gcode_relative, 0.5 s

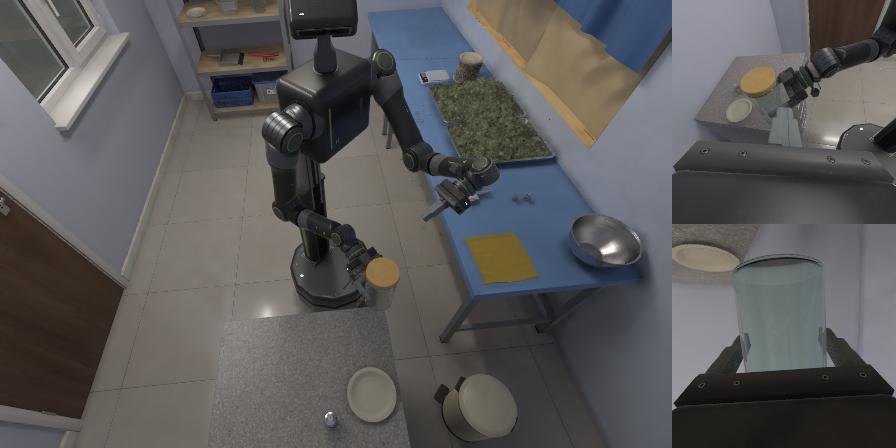R 523 -312 203, 92 -23 -30, 24 97 -1, 99. L 535 -116 381, -35 -79 -50, -80 53 -29, 0. Camera 735 -737 1153, -41 45 -80, 77 64 -4

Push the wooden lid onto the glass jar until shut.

T1 G91 G1 X24.5 Y67.7 Z32.3 A0.4 B-0.3 C10.8 S89.2
T2 G91 G1 X14.8 Y-101.8 Z-11.5 A15.6 B7.6 C5.9 S1.4
